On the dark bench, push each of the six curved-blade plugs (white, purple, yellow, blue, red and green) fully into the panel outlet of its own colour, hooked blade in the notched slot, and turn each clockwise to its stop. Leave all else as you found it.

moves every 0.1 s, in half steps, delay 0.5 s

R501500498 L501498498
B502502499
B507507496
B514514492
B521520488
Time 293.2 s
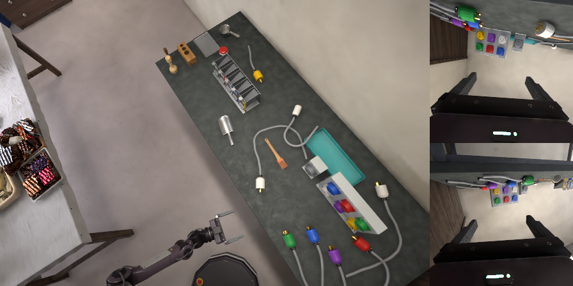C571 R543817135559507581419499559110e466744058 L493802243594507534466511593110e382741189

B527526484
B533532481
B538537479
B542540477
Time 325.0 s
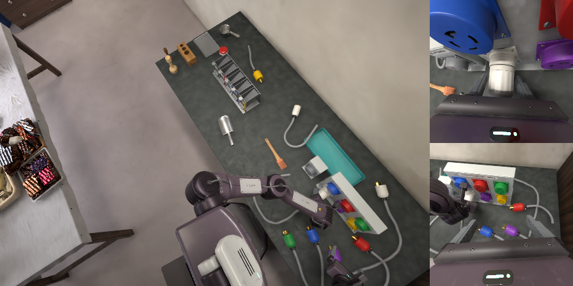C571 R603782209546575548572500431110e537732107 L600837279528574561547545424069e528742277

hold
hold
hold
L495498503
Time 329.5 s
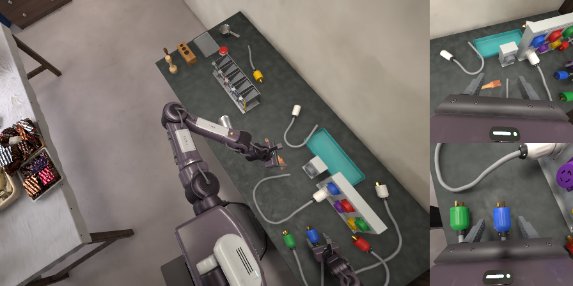C571 R587832225485587548595500530074e555753134 L550782318566575507511500401074e438703342

R497536503
R499528497
R497520497
hold
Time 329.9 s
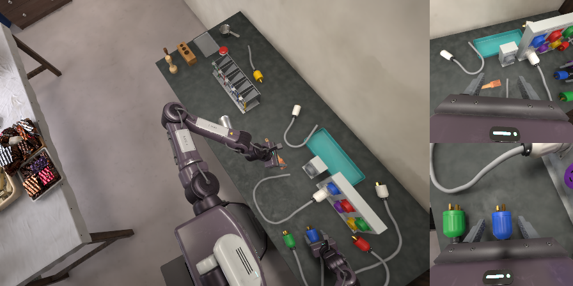C571 R586838229485587548595500530074e554755138 L550782318566575507511500401074e438703342

R499502497
R501498498500500500460
R498498499500500500460
R498498499500500500460
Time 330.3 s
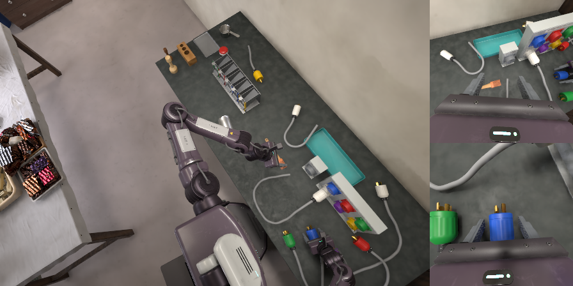C571 R586847231485587548595500531074e554758143 L550782318566575507511500401074e438703342

hold
R499498497500500500460
R499498497500500500460
R499500497500500500490
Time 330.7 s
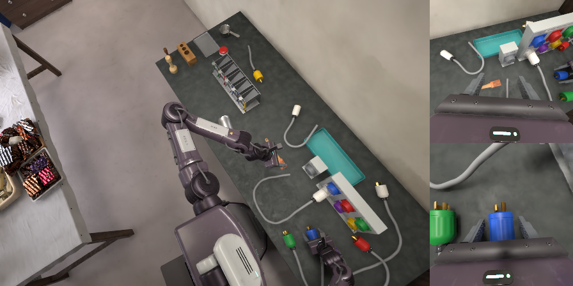C571 R586848230485587547595500531074e554758143 L550782318566575507511500401074e438703342

R501500498500500500490
R501500498500500500490
hold
hold
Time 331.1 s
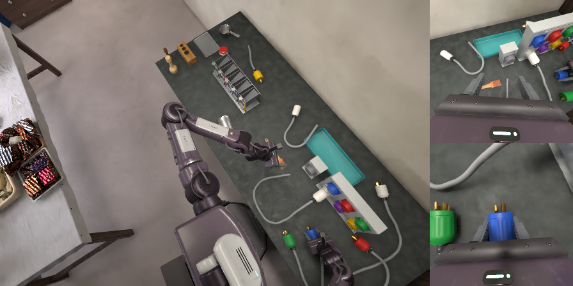C571 R586848231485587547595500531049e554758143 L550782318566575507511500401074e438703342

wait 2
R499482497501502498500
R498464499
R498444499503502499500
R498426499503502499500
R500408500501506498500
R501400504499510496500
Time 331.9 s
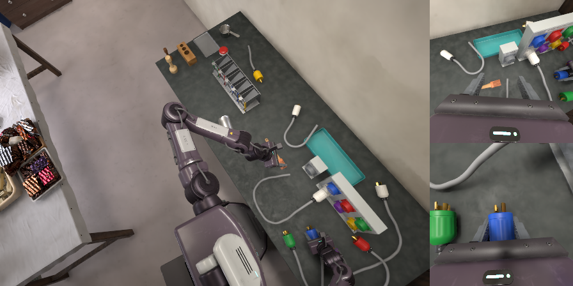C571 R586847230485587547595500531049e554758144 L550782318566575507511500401074e438703342

R499408515501518490500
R499428523502526486500
R499454529504530482500
R499476529504530482500
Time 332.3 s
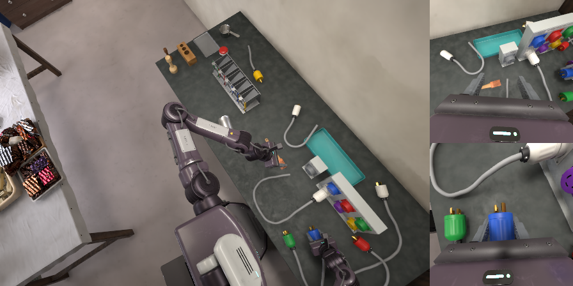C571 R586834231487586549596498528049e554755138 L550782318566575507511500401074e438703342

R498484531502532482500
R500486532500532481500
R498488533498532480500
R498486533495532482500
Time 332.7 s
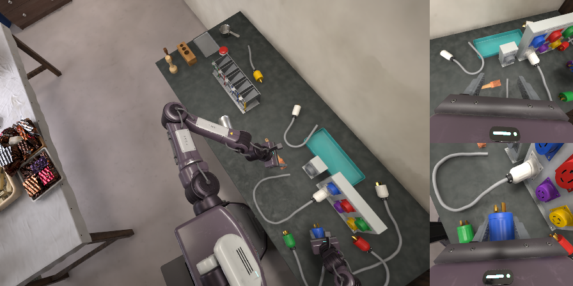C571 R586816234503586550599490513049e553752132 L550782318566575507511500401074e438703342

R496484532495532482500
R495484534495532482500
R493484534493532483500
R494486530493532483500
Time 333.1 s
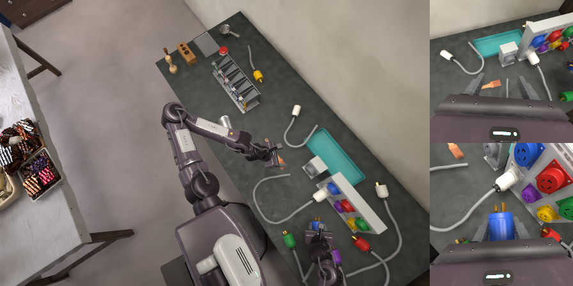C571 R587813242527584547596476489049e548756132 L550782318566575507511500401074e438703342

R497486528493532483500
R498486527490532484500
R491486527490532486500
R492486525490532486500
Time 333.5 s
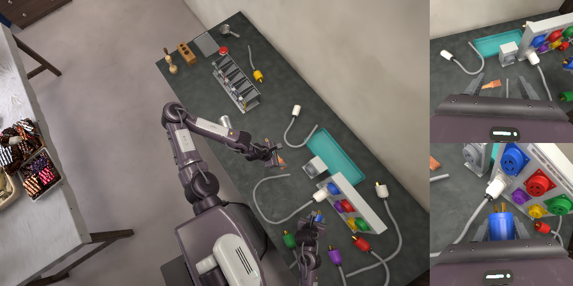C571 R586810250548581535587463467049e549759139 L550782318566575507511500401074e438703342

R493486521488532486500
R496488520487532487500
R501496521487530489500
R507508523488528492500
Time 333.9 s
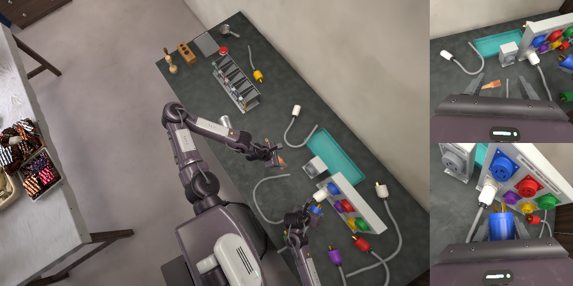C571 R586807256564575516571450450049e567753158 L550782318566575507511500401074e438703342

R520524523492520493500
R532536523495512496500
R537532521496506499500
R534520518
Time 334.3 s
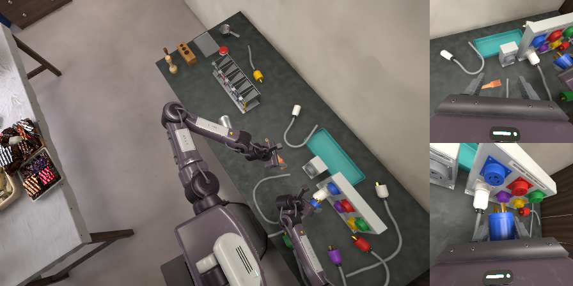C571 R585805262573568492551439440049e570751179 L550782318566575507511500401074e438703342

R527508515500500500500
R520500511
R511498506
hold
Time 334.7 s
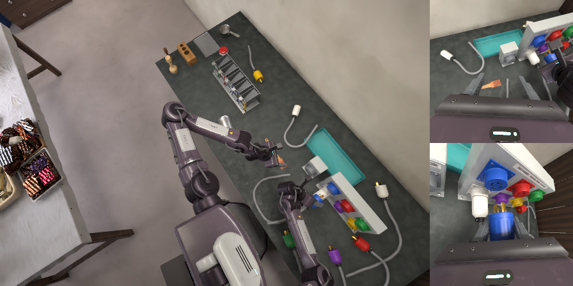C571 R591811268573564477539432438049e564753193 L550782318566575507511500401074e438703342

hold
hold
hold
hold
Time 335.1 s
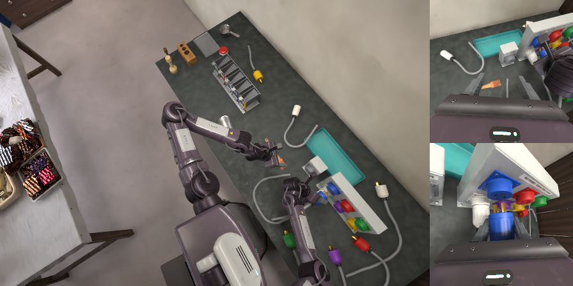C571 R596813271573564476539432438049e562753197 L550782318566575507511500401074e438703342

R499496496
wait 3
R508496502
R515496507
R513496506
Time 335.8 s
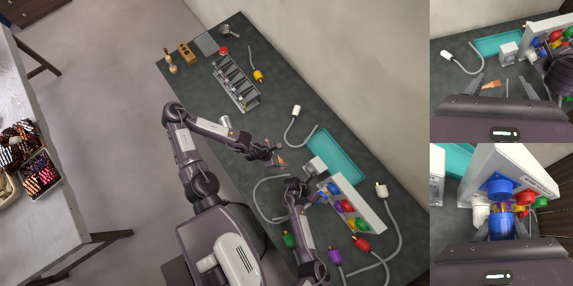C571 R597813271573564476539432438049e562753197 L550782318566575507511500401074e438703342

R508496502
R504496499
R504498499
R504498501
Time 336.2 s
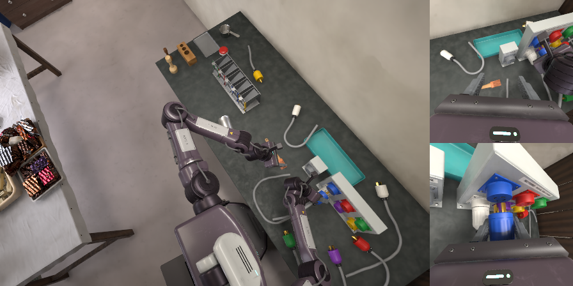C571 R597813271574564476539432438049e562753198 L550782318566575507511500401074e438703342

R504498501
hold
R501496498
hold
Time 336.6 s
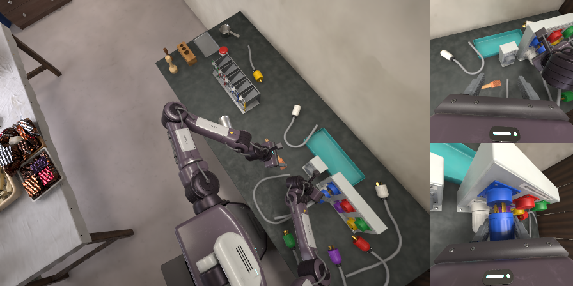C571 R600813273573564476539432438049e562753199 L550782318566575507511500401074e438703342

hold
R506498502
R513498506
R515496507
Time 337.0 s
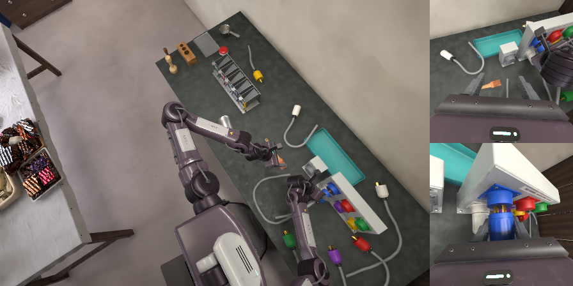C571 R601813273574564476539432438049e561753200 L550782318566575507511500401074e438703342

R515494505503500499500
R521492507
R527490509
R530490512
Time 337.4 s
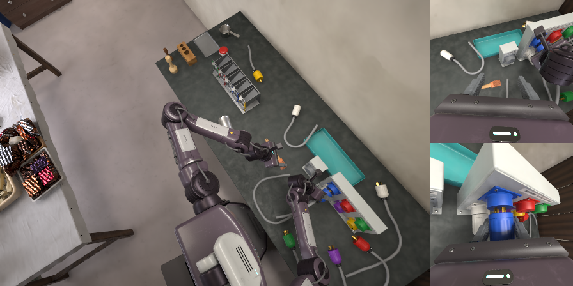C571 R602813274573564476539432438049e561752200 L550782318566575507511500401074e438703342

R525490508504502495500
hold
hold
R514492502503500497500
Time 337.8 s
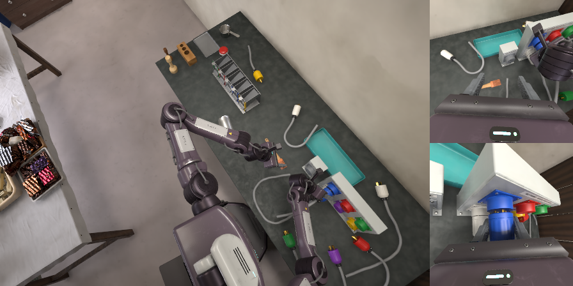C571 R603813275573564476540432438049e560752201 L549782318566574507511500401074e438703342

R504496499503498499500
R502498501511498506500
R501500503522498511500
R501500503527498515500
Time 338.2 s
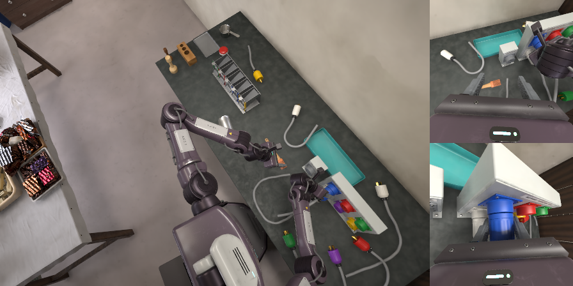C571 R604813276573564476539432438049e560752203 L549782318566574507511500401074e438703342

R501500503529500516500
R501500503528500518500
R501500503528500518500
R501500504528500518500
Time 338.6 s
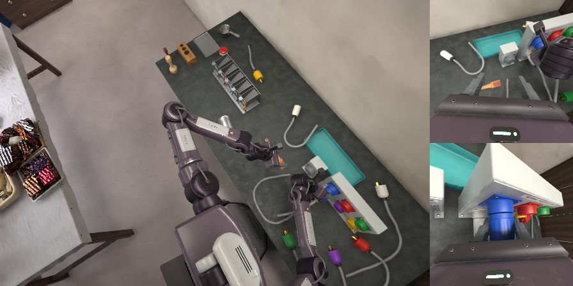C571 R604813276571567479541436435049e560753201 L550782318566575507511500401074e438703342

R499498502529500516500
R498498499518500510500
R495496496
hold
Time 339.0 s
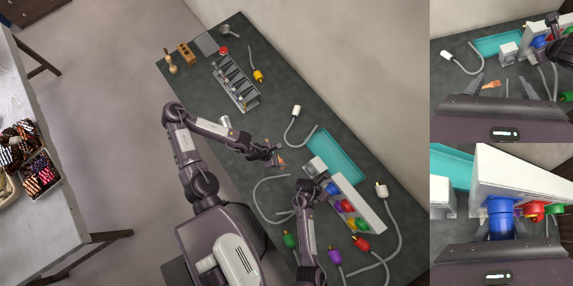C571 R604813276563577492547453425049e560757193 L550782318566575507511500401074e438703342

hold
R495496496
hold
R495498496507500504525
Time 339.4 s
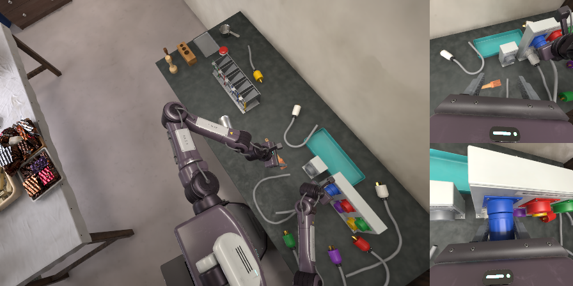C571 R604814277558582501550466420049e557761187 L550782318566575507511500401074e438703342

hold
hold
hold
hold
hold
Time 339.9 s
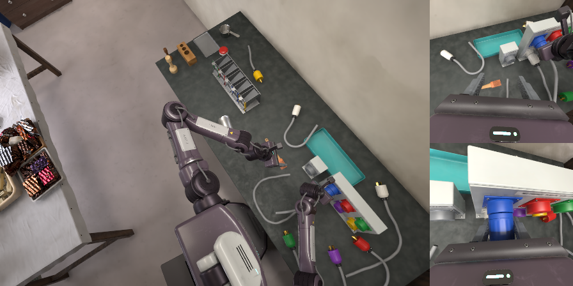C571 R604814277558582501550466420049e557761187 L550782318566575507511500401074e438703342

hold
R498498499502500501500
R499498497
hold
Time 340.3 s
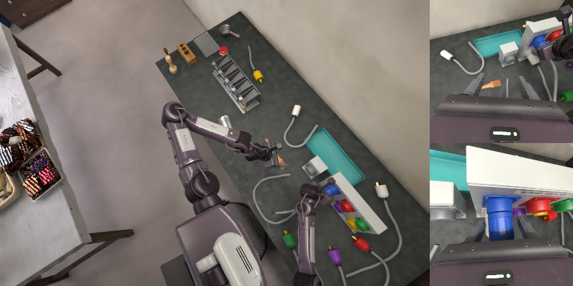C571 R603813276557582503550468420071e556762186 L550782318566575507511500401074e438703342

hold
hold
Re508496501
hold
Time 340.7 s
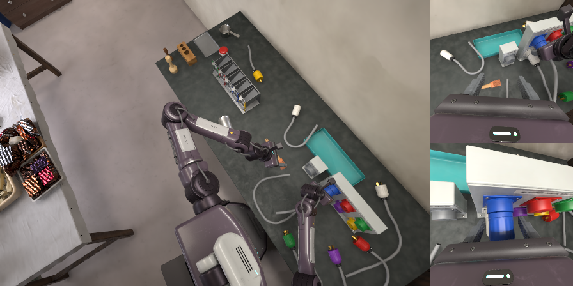C571 R603814277556583504550469419074e555762186 L550782318566575507511500401074e438703342

Re515490501
hold
Re514488502
hold
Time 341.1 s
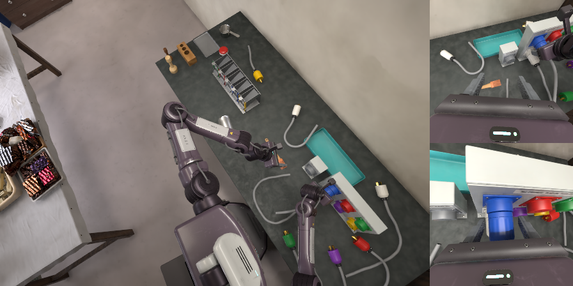C571 R603814277556583504550470419074e555762186 L550782318566575507511500401074e438703342

Re516488509
R497494497
R491484495
R480472496500498500500
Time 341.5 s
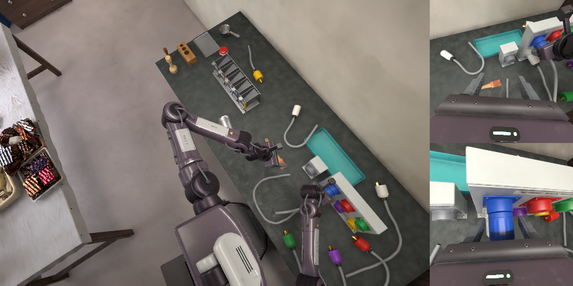C571 R603814277556583504550470419074e558760185 L550782318566575507511500401074e438703342

R472458495500496500500
R465450491502494501500
R463446479503488503500
R470454463503480503500
